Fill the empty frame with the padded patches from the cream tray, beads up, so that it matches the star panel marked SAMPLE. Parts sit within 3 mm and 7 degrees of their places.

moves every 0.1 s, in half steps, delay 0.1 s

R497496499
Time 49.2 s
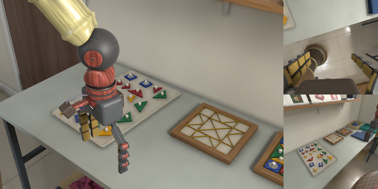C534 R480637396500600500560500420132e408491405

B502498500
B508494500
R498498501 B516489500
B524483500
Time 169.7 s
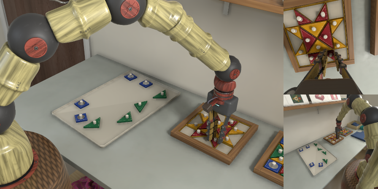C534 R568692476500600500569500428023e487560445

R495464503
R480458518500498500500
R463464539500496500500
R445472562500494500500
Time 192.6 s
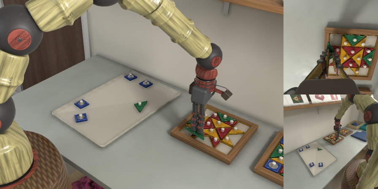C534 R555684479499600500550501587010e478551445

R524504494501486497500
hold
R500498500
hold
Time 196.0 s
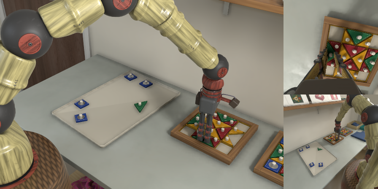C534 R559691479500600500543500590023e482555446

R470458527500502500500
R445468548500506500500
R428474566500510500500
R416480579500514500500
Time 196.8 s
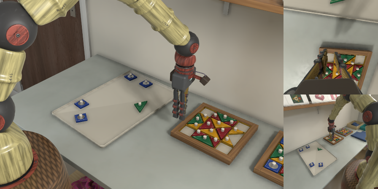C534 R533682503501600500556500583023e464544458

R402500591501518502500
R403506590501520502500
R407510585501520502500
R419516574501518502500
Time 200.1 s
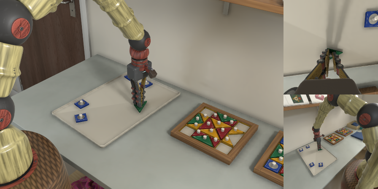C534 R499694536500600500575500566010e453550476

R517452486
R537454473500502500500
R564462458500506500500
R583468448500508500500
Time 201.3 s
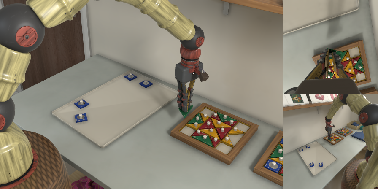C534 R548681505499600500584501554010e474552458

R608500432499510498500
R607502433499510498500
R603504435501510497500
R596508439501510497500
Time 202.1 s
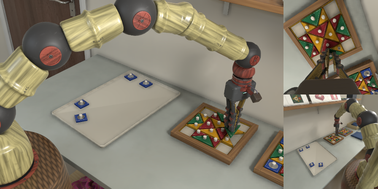C534 R585685482499600500591501542010e495571448

R510500493
hold
R497494499
hold
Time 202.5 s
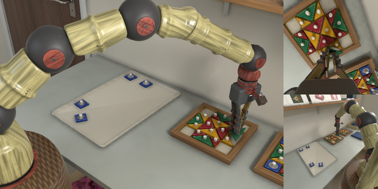C534 R587685481500600500591500542010e496572447

hold
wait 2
R495496503
hold
R495496503
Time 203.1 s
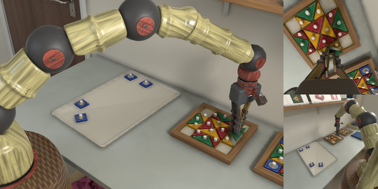C534 R587686482500600500591500542010e496572448

hold
hold
hold
R497508499500502500500
R497522499500504500500
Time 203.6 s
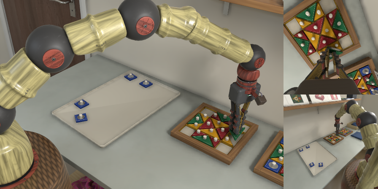C534 R587686482500600500591500541010e496572448

R497528499
R497522499
R496512501
R496506501
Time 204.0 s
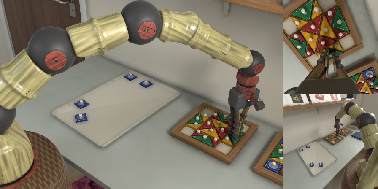C534 R587692482499600500592501540010e497575448

R497500499
hold
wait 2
R497496499499500498513
hold
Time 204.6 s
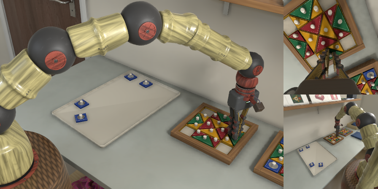C534 R587692482500600500592500540010e497575448

hold
hold
hold
hold
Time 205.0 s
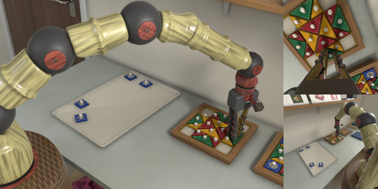C534 R587692482500600500592500540023e497575448

R497488502
R497470502
R484458508
R462460518500502500500
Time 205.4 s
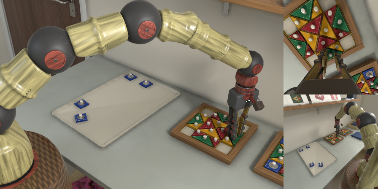C534 R587689482500600500592500540023e496572448

R433470537500506500500
R414474551500508500500
R400478563500510500500
R391480571501514502500
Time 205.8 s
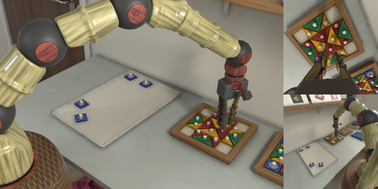C534 R573684490501600500593499536023e486561452

R388484578501516502500
R391488581501516502500
R394490586501514502500
R395492588499516503500
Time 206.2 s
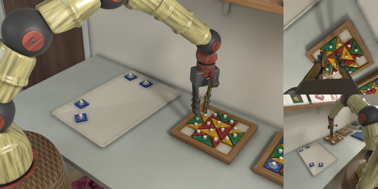C534 R551681506501600500597499526023e474552459

R400492592501516502500
R402494595501516502500
R406494597501514502500
R410496600501514502500
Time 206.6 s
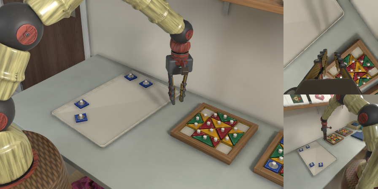C534 R531680525501600500599499515023e464550469

R414498602501516502500
R418500604501516502500
R421502609501516502500
R425502611503516501500
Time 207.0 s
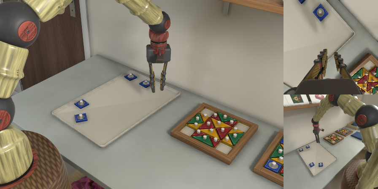C534 R513681547501600499600499504023e456553480

R429504614503516501500
R434508615503514501500
R439510614501514502500
R444514611501516502500
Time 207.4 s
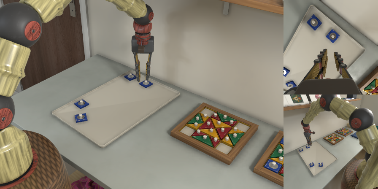C534 R499683570501600499600499494023e450562493

R451516601503516501500
R460518586503512501500
R472520566504508499500
R482522545503506501500
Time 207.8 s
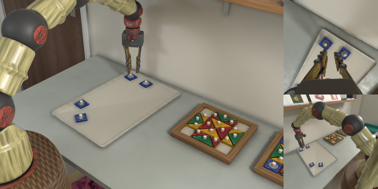C534 R489687590500600499599500484023e447574504

R489526524
R497526509
R500526500
R499520496
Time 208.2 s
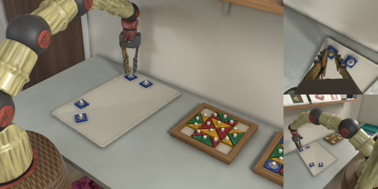C534 R487693596500600499598500482023e447581507

R499512496
hold
hold
hold
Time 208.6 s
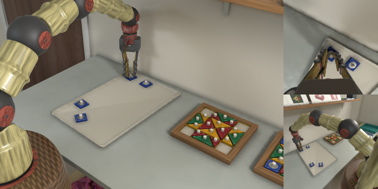C534 R487696595500600500598500482023e447581507

hold
R501496497
R501496497502500499485
hold
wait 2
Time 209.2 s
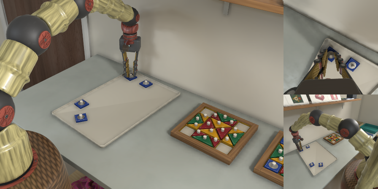C534 R487696595500600500598500482023e447581507

hold
hold
hold
hold
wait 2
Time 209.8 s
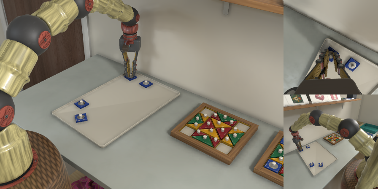C534 R487696595500600500598500482012e447581507

hold
R498496497500500500496
R498484497
R501466497
R511452491
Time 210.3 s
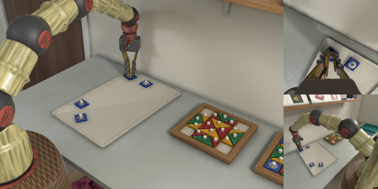C534 R487693596500600500598500482011e447579507

R529452474
R553458456500498500500
R573462443500496500500
R587470429498494501500
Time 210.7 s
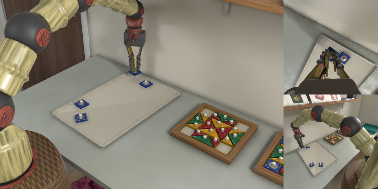C534 R497685588500600501599500483011e451573501

R596476420498494501500
R602480414500494500500
R601484410499494498500
R600488408499492498500
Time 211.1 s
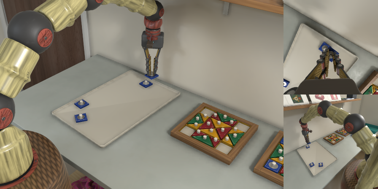C534 R517682572500600501599500487011e461569492

R600490408499492498500
R599494407500492500500
R598496405499494498500
R596498402499494498500
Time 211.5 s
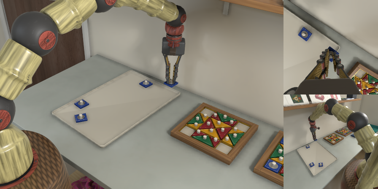C534 R538681554499600500600501493011e471567483

R594500403499492498500
R591504402500492500500
R586508405499492498500
R575510413499494498500
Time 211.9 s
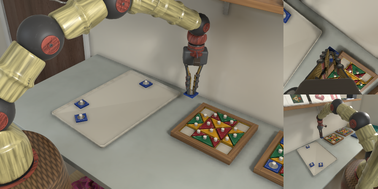C534 R557682534499600500600501498011e481569473

R563510425499494498500
R548510442
R531510460
R515506478499498498500
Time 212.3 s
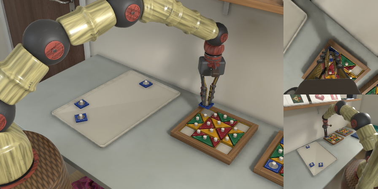C534 R567685522499600500600501501011e487572468

R505498492
hold
R499496498
hold
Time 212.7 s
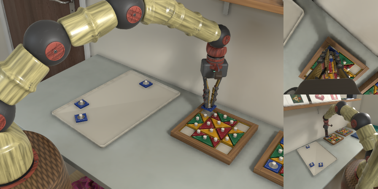C534 R568686521500600500600500502011e487573468

hold
hold
R498496497
R499496496
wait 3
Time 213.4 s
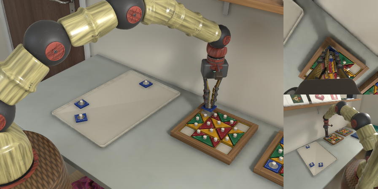C534 R569686521500600500600500502011e487573467

R496510498
R494522499
R494528499
R497522499
R499514498
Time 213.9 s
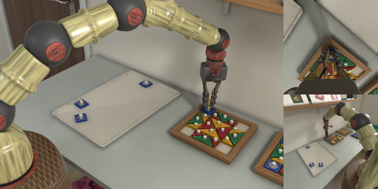C534 R568690521500600499600500502011e488575468

R499508498
hold
hold
hold
